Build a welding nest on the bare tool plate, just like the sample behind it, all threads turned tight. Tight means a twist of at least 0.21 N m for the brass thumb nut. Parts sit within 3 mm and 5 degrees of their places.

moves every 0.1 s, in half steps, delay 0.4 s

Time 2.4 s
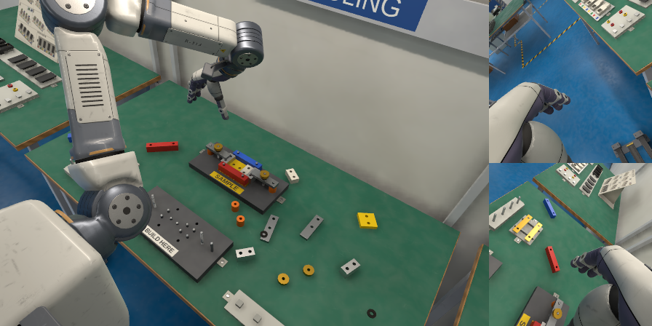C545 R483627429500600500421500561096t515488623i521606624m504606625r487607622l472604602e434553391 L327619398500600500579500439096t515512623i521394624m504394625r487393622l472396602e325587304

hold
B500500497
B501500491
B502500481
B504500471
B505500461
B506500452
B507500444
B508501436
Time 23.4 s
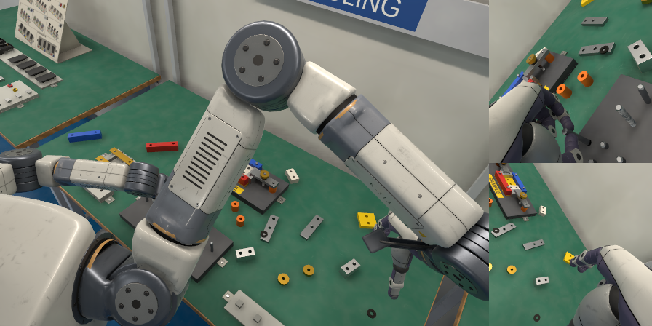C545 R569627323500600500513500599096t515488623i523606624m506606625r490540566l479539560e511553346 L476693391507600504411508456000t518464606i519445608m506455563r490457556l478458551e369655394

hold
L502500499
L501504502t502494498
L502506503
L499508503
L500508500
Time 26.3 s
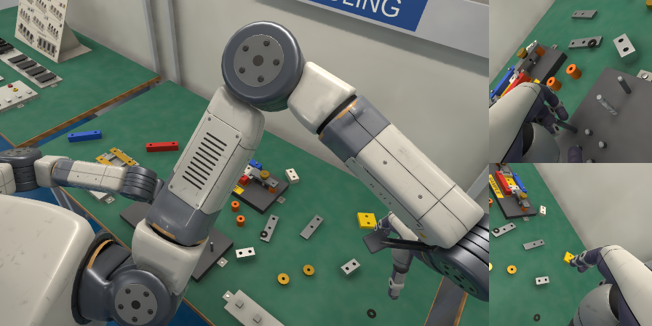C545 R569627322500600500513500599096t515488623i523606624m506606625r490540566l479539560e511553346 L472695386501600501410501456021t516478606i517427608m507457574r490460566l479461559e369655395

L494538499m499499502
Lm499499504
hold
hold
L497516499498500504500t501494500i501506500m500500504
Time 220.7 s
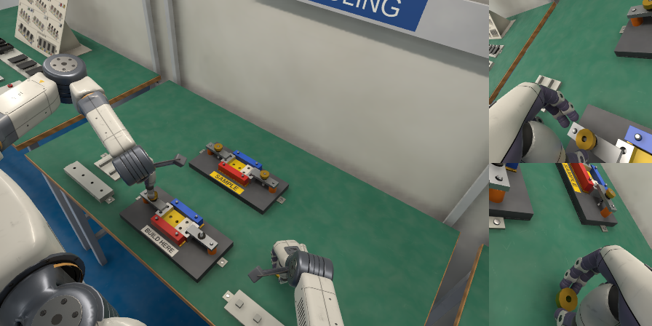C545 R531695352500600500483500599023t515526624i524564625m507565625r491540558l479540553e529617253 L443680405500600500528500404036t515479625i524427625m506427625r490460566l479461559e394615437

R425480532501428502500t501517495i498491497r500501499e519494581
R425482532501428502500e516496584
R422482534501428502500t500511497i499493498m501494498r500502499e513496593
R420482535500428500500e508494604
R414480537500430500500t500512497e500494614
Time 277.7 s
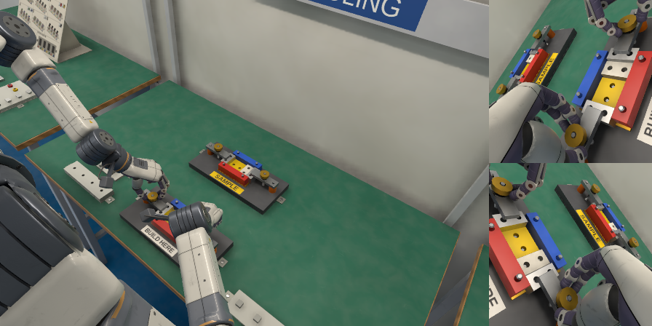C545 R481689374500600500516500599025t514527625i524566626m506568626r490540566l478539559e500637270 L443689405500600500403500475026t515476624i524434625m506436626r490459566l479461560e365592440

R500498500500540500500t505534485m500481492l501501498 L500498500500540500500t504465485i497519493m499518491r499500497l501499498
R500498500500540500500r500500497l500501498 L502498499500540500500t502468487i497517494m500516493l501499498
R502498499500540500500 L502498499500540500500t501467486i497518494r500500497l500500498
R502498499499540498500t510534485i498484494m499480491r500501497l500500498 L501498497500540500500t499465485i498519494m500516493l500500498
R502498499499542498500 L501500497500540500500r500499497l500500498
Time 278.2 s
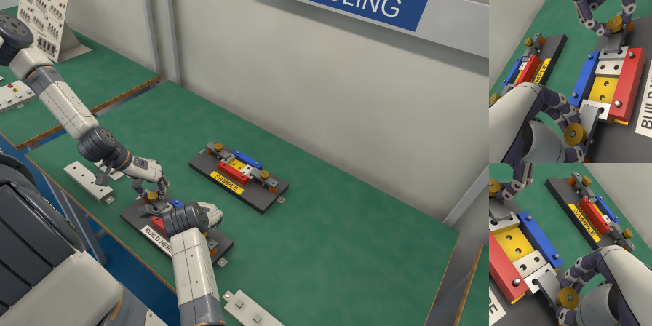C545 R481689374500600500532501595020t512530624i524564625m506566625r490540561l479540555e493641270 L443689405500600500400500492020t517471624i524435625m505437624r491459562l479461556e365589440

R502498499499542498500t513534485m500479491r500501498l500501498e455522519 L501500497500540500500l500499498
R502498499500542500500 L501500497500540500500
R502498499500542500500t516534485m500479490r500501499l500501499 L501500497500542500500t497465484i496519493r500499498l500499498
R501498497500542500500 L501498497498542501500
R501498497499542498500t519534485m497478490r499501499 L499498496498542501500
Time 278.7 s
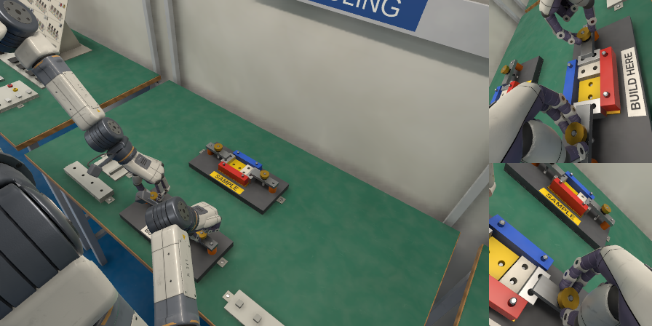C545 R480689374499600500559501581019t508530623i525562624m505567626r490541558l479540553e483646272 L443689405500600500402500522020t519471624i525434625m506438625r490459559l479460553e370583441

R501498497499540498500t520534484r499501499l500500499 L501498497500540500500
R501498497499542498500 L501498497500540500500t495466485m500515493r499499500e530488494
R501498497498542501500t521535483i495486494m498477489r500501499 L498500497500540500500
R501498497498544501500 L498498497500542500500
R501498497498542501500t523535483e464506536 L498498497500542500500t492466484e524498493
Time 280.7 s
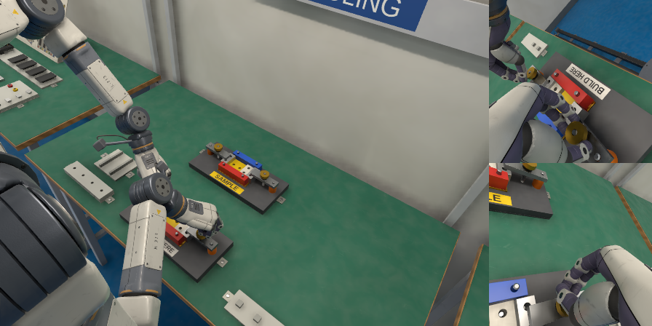C545 R482688376501600500598499520005t528547618i524567625m507568625r490540563l479540557e462654287 L443689406500600500443500582026t523474624i523430626m504436625r489457556l478459551e387574439

R499502498501418502500t501510500 L503500501500432500500r500501505l501501504
R501500502501416502500t506517501 L501500502500430500500r500500502
R498500501501416502500 L498500501500432500500r500500502
R499498498501416502500 L498500501500432500500l500500501e452542501
R499498498501416502500t501503500 L499500498500432500500e439566496
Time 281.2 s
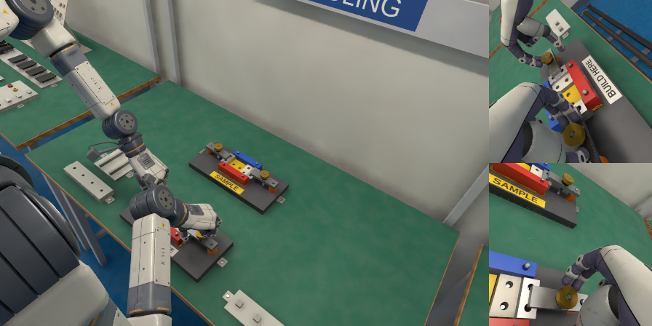C545 R481689374500600500579500561049t509506624i524571625m506571625r490540566l478539559e476649276 L443689405500600500416500554034t516478624i524429625m506428625r490459563l478461557e379576441

R502498499501432502500 L500500500500444500500
R501500502501464502500 L498500501502470499500
R498500501
R498500501500498500500
L500500500500500500500
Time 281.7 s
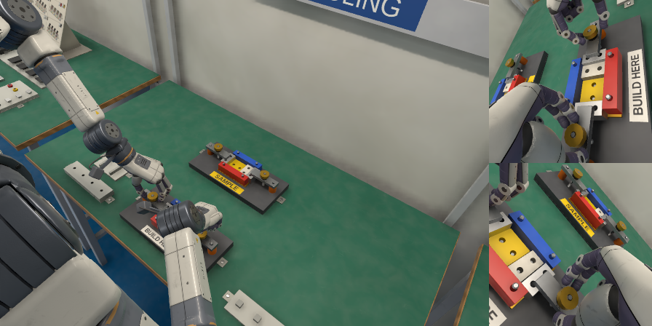C545 R481689374500600499521500598033t515522625i524571625m506571625r490540566l478539559e499637270 L443689405500600499400500499034t516478624i524429625m506428625r490460566l478461559e368586441

hold
hold
R502500499500488500500t500506500i500496500m500495500 L500500500500502500500t499496500i500504500m500504500e494504499
R500500500500478500500 L500500500e489508498
R502500499500482500500t500506500i500495500m500495500 L500500500500504500500i500504500e487508499
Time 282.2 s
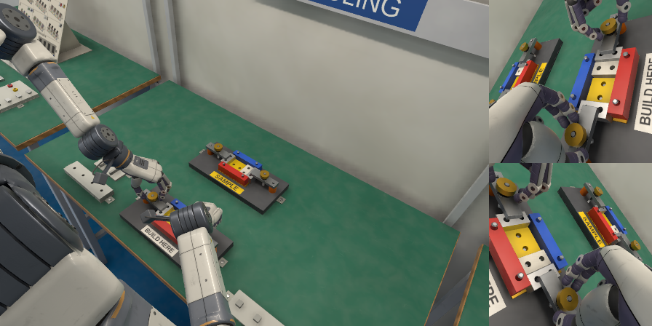C545 R481689374500600500512500599033t515523625i524571625m506571625r490540566l478539559e501636270 L443689405500600500400500491034t516478624i524429625m506428625r490460566l478461559e367588441

R500500500t500501500i500496500m500501500 L500500500500506500500t500497500i500499500m500504500e492506498
R500500500500502500500i500495500 L500500500500506500500t500499500i500499500
R500500500500506500500t501510497i499497499m500495498 L500500500500504500500t500501500m500504500
R500500500500506500500t502526491i498490496m499486495r500500498l501500498 L500500500500506500500t500495499i500503499m500502499
R500500500500508500500t503528490i498488496m499486495r500500497 L500500500500510500500t502483495i499509498m500506497r500500497l501499498
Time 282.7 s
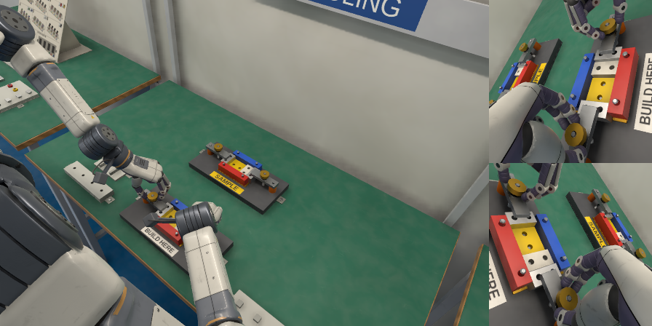C545 R481689374500600500502500600025t515527625i524566625m506568626r490540566l478539559e504634270 L443689405500600500400500493027t515474624i524433625m506432625r490460566l478461559e365589440

R498500501500520500500t503529489i498486496m499485495l501500497 L500500500500520500500t502479494i499510498m500508497l501499497
R498498501500532500500t503531487i498485495m500485494r500500497 L502500499500532500500t502479494i498510498m499509497r500500497
R500498500500540500500t504534485m500484493r500500497l501500498e461528500 L502500499500538500500t502476492i498512497m499511496r500500497l501499498
R501500502500542500500t507537483i497483494m500481492l500500498 L502500499500540500500t502472489i498515495m499512495l501499498
R501500502500542500500t509540480i496482493m499479490r500500497l500500498 L502500499500542500500t501468486i498517494m500513494r500500497l500500498
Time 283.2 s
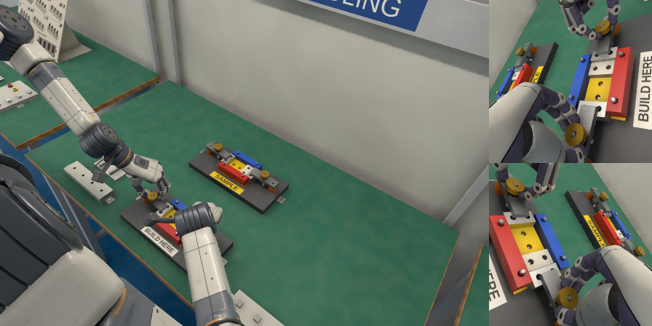C545 R481689374500600500506500600021t515529624i524565625m506567625r490540564l479539558e503635270 L443689405500600500400500498023t515472624i524433625m506435624r490460565l478461559e365588440

R503498501500542500500t511541479i496482493m499478490l500500498 L501500497498542501500t500465484i498519493m500515493r500500497l500500498
R504498499500542500500t514541479r500501497l500501498 L501500497498542501500t499462481i497521492m500516492l500500498
R504500499499542498500t516541479l500501498 L501500497500542500500r500499497l500499498
R504498499499542498500 L501498497500542500500t495463482i498522492l500499498
R506498498499542498500t520541478m500477489r500501499l500501499 L501498494500542500500i499523491m502514493r500499498l500499498
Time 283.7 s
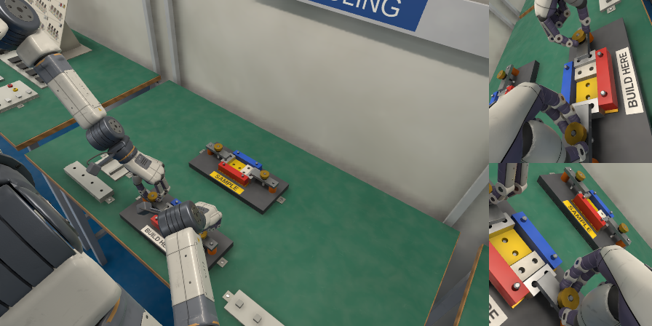C545 R480689374499600500536500593019t509530624i524562625m506567625r490540560l479539555e493641270 L443689405500600501404500528020t519470624i523434625m505437624r490459561l479460555e372581441

R508500497499544498500 L501498494500542500500t491464482i499524491r500499498e534484494
R509500496499544498500t515540479m499474488l500501499 L500500493500542500500
R512500492498544497500t506538480i498485494m499471487r499501499 L499498491499544503500t488464482m501512494r500499499e529496492
R506500484497542499500t496519490i498486494m501478490 L497498488499544503500e524502493
R498500482497542499500r500501499 L493498486499544503500t500464482i496530489m499510496e520506494
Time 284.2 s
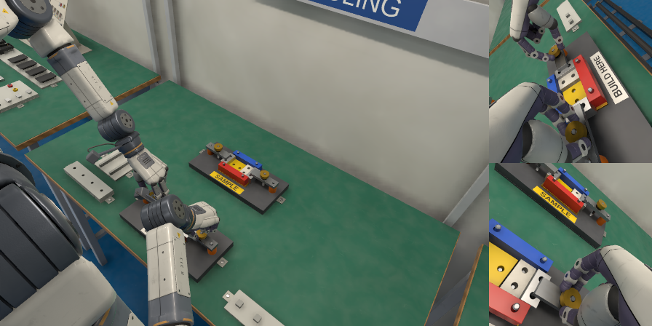C545 R479689375499600500567501574018t510531623i523560624m506569626r490541557l478541552e478649275 L443689406501600500421501561017t526469623i523432625m504440623r490459557l478459551e383574440

R493502483497540499500t494520488i498484493m501481491r500501499 L483500490500540500500t513478489i496524492m499511496e514510495
R491502484496526498500t494520487i499483493m498480490 L483500500502526499500m498515493e502504499
Ri498482493m499478490 L483504504501512502500t513482491i492519493m499518492e500508500
Rt494520487m499478489 Lt513482490i495522491m500519490
R488504489497500502500t494521487i495479491 L487504506t514481490i496522491m505519491
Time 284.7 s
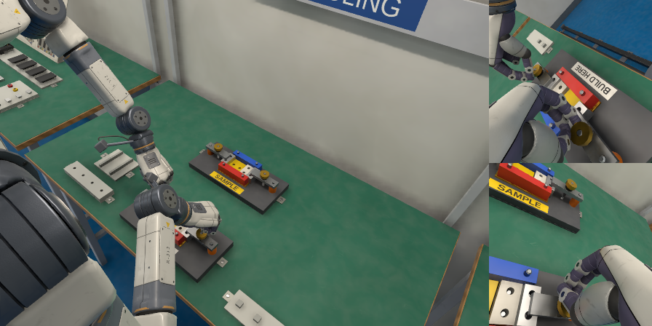C545 R482688376499600501589500546000t527553617i522557623m507561624r490542556l478542551e467652282 L445689404500600499447501585000t506447615i528441624m506442623r490458556l478459551e389574438

Lt514479489i496523491m505519490
Rm495478489 Lm501521489
Rt496516491i490481492m495482491r500500501 L486506507502498499500t512486492i498519492m500518490r500500501
R486506490497494499500t491496502i492494497m496494496r500499504l501498502 L487506509502494499500t509506502i504508496m501504496r500500503l501502502
R486506490496488501500t488470507i496510500m499511499r500498508l500499504 L485506510503488501500t504530508i505488500m500488500r500502508l501502505
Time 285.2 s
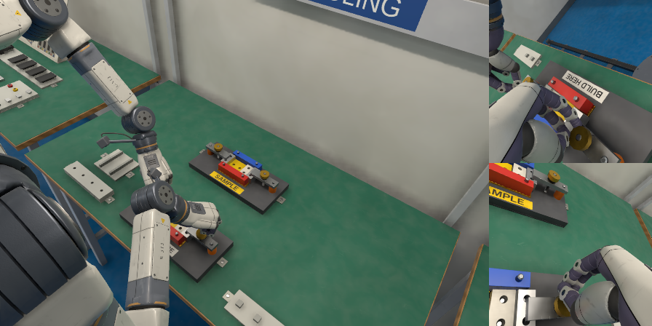C545 R482688375500600501592499539000t528554617i528559625m510560625r490543556l478542551e466653283 L445688404500600499454501589000t507446616i524441625m505441625r490458556l478459551e390575438

R486506490496484501500t487461508i501517500m500517500r500499505l500498505 L484506509501486502500t502539508i503481500m499482500r500502505l501502508e477508506
R487494492497488502500t485454507i501516500m500519500 L486492507501486502500t504546509i503480500r500501503e470502509
R488476489497492502500t483451506i500509500m500510500r500500502l500500502 L484474509t506550508i501490500r500500502e464490510
R498454489497494502500t487457501i499503500m500502500l501500502 L479450515500492500500t511548505i500498500e451466514
R518424488499492498500t497490500r500500502e532494497 L477426520499486498500t508517501r500500502e432450515
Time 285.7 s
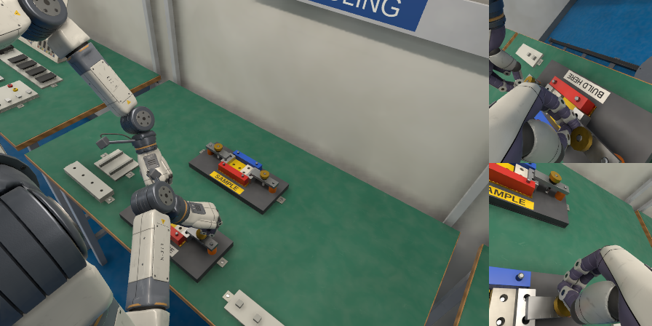C545 R482688375501600501591499541000t528554616i524562625m506562625r490541560l478540553e467653282 L445688404501600500451501587000t508445615i521439625m507437625r490458559l479460553e389575439

R542420469500486500500t503509501r500500502l501500502e550484478 L468422527500476500500t502493501r500500502e413450514
R562430445500478500500t505515502l500500502e568468444 L455438530500468500500t498485501e402460509
R575448429498470501500r500499501e581458416 L447460532500462500500t498488500e403476503
R578456427500464500500r500499501e588442401 L449474532498460501500t499494500e411482498
R582460429500462500500t501502500e588426394 L453478534498458501500e416482494
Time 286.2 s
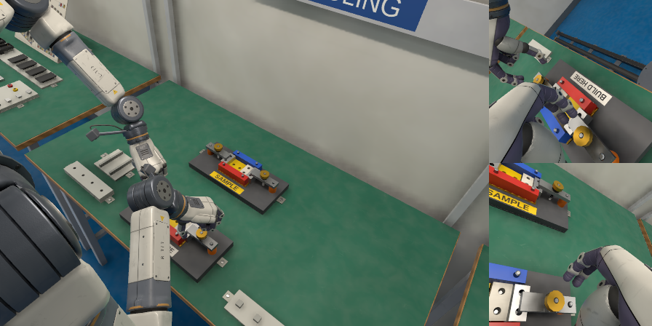C545 R483677373500600500587500549060t510502623i524578625m506578625r490541564l479539558e473651280 L440677407501600500442500582062t518499624i523422625m507422625r490460564l479461559e374566442

R579462431500466500500e580414394 L453480534500458500500e424480491
R570466440500474500500 L454480532500458500500e423484487
R555472450500482500500 L454480532500460500500e418492483
R535482469500488500500 L450478534500460500500e411504476
R517492486 L446478537500458500500e401508468
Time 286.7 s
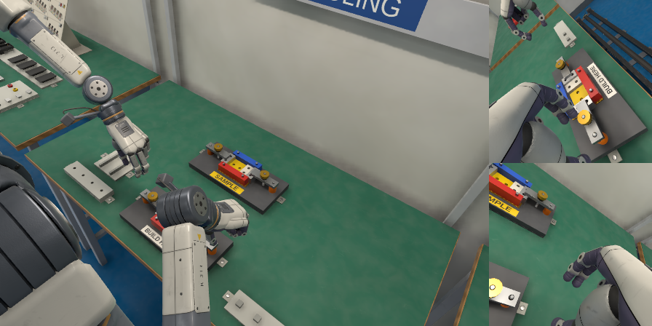C545 R501664356500600500571500570047t515515624i524578625m506578625r490540566l478539560e493636256 L428668415500600500419500558047t515485625i523422625m507422625r490460565l479461559e352561442

L446476537498462501500e399510462
R500500500 L448476538498468501500e406518458
L460482527501480502500e427516465
L480492514501490502500
hold
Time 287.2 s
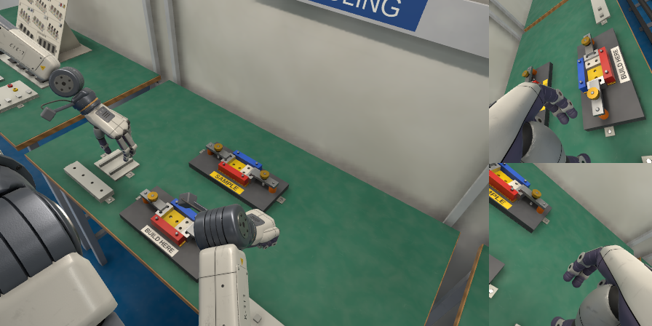C545 R511659347500600500562500579047t515516624i524578625m506578625r490540566l478539560e500625246 L418663423501600500405501530047t515484625i523422625m507422625r490460565l479461559e334561437

hold
hold
hold
hold
hold
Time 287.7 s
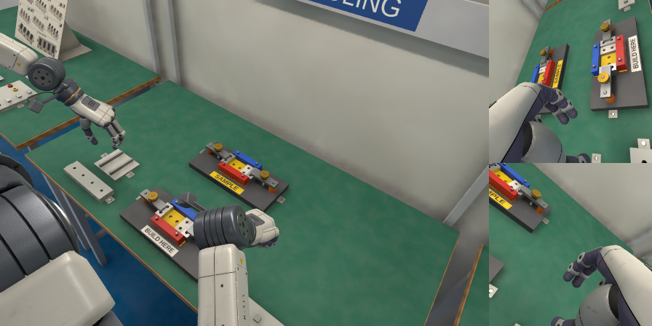C545 R511659347500600500562500578047t515516624i524578625m506578625r490540566l478539560e500624245 L410659428500600500401500515047t515484625i523422625m507422625r490460565l479461559e320563431

L500500500
hold
hold
hold
hold
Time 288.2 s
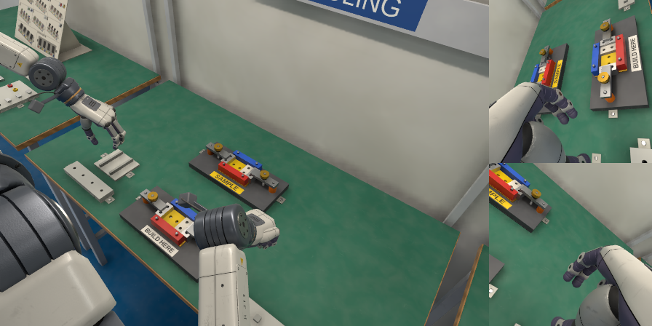C545 R511659347500600500562500578047t515516624i524578625m506578625r490540566l478539560e500625246 L410659428500600500401500515047t515484625i523422625m507422625r490460565l479461559e320563431

hold
hold
hold
hold
hold
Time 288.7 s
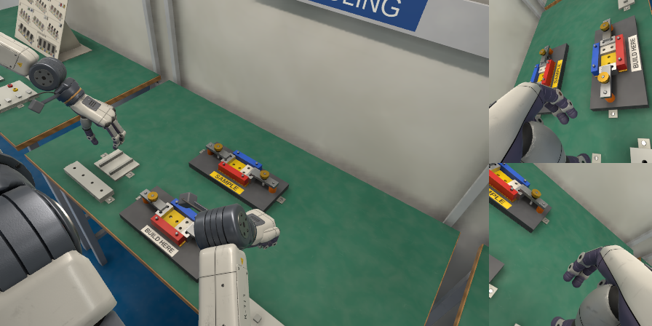C545 R511659347500600500562500578047t515516624i524578625m506578625r490540566l478539560e500625246 L410659428500600500401500515047t515484625i523422625m507422625r490460565l479461559e320563431

hold
hold
hold
hold
hold
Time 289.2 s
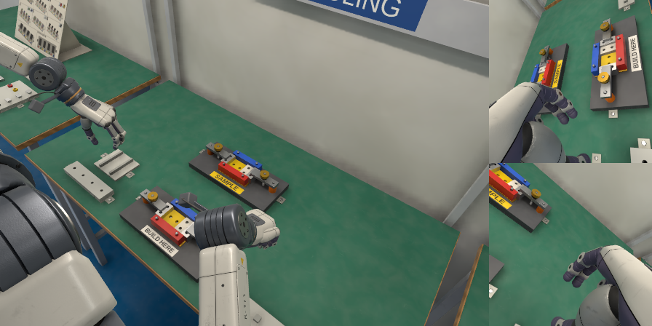C545 R511659347500600500562500578047t515516624i524578625m506578625r490540566l478539560e500625246 L410659428500600500401500515047t515484625i523422625m507422625r490460565l479461559e320563431

done
